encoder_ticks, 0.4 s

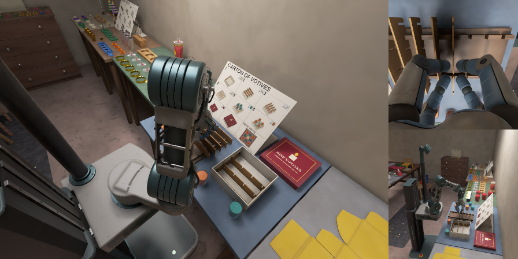R joints 62 -96 7 123 0 50 -96, 398 25 90, 0 0 -100, -63 78 0, 22, tips 0 -20 157, 21 0 157, 0 21 157, -21 0 157. Torso joints 541. Base. Camera 18 -337 694, 48 49 -73, 74 -67 4
2753,960,2133,3443,2052,2616,959,22,0,-20,157,21,0,157,0,21,157,-21,0,157,541,0,0,2048

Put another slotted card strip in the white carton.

2754,967,2177,3471,2043,2543,958,22,0,-21,157,20,0,157,0,21,157,-21,0,158,541,0,0,2048
